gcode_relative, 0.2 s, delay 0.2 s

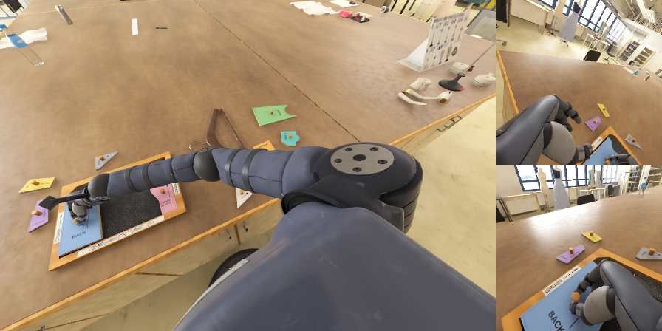R 612 246 42, -11 63 -77, 98 20 2, 3, tips 15 33 125, 16 57 125, 7 45 63, -10 43 56, -22 42 51. L 470 424 247, 63 -62 -47, -66 -74 11, 23, tips 15 -20 124, 15 -73 125, 6 -44 74, -10 -40 66, -22 -39 60. Base. Camera 102 -49 595, 41 -39 -82, -69 -72 0

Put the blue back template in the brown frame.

T1 G91 G1 X-1.9 Y3.4 Z-2.7 A0.0 B0.0 C0.0 S0.0
T2 G91 G1 X0.0 Y0.0 Z0.0 A0.0 B0.0 C0.0 S23.3
